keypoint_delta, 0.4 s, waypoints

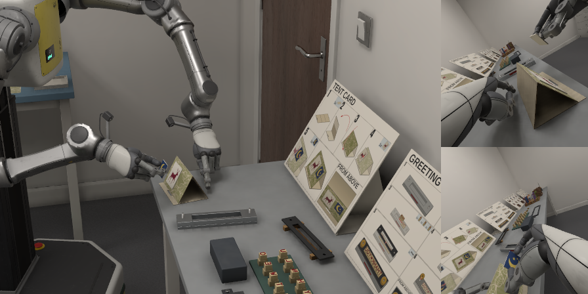R -165 861 1748, 87 40 29, 32 0 -95, 19, tips 16 26 122, 17 75 124, 7 48 68, -11 46 60. L -53 961 1870, 1 98 -22, -37 21 91, 0, tips 27 -85 103, 31 -119 131, 5 -44 70, -11 -41 63. Base. Camera 969, 0 42 91, 100 1 0

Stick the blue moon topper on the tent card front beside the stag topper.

R528536516507497487497497516t500512497i502487495m500500501r500500501 L495517497500499500500499500t500501500i500500500m500500500r500500500 B500500500
